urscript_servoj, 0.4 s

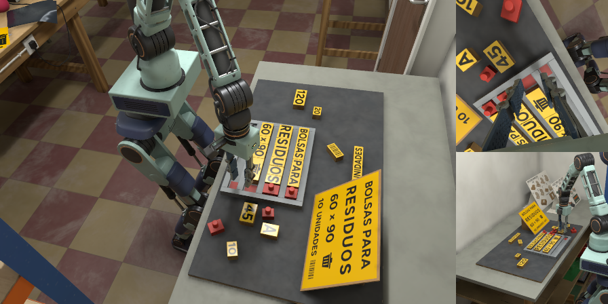R joints 32 27 -9 115 7 38 -117, 367 -277 93, 1 0 -100, -95 32 -1, 36. Torso joints 364. Base. Camera 558 -835 869, -24 61 -75, 96 28 -8
servoj([0.5646, 0.4655, -0.1523, 2.0098, 0.1185, 0.6697, -2.0361])
rq_move(189)
set_torso([0.364])
set_base([0.000, 0.000, 0.0000])

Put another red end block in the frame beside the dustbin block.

servoj([0.6942, 0.5895, -0.2727, 1.8005, 0.2166, 0.7731, -1.8124])
set_base([0.000, 0.000, 0.0001])
